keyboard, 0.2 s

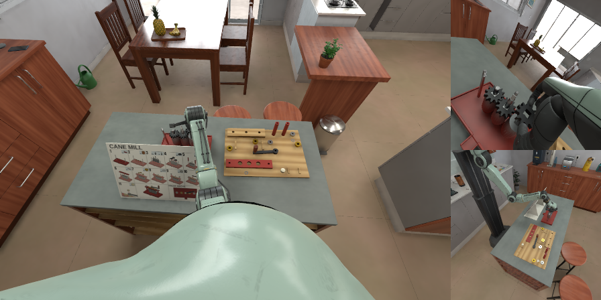R -179 754 634, -7 100 -1, -21 0 98, 27, tips 22 25 132, 22 88 132, 8 53 76, -14 51 68. Base. Head 11 56. Camera 910, 0 83 56, 100 0 0

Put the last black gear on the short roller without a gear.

> f6 s1 x15
